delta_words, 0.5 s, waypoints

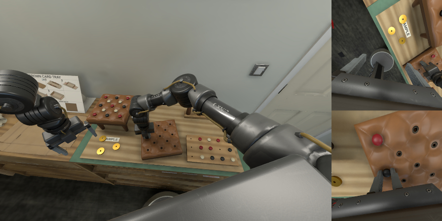R -123 673 369, 2 100 1, 99 -2 13, 22. L -367 462 224, 0 100 0, 71 0 70, 110. Base. Head -16 49. Camera 747, 0 75 66, 100 0 0

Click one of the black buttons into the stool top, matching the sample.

R down 2 away 2 tipleft 1 close 22 L left 1 down 1 away 3 tipaway 0 B500500500
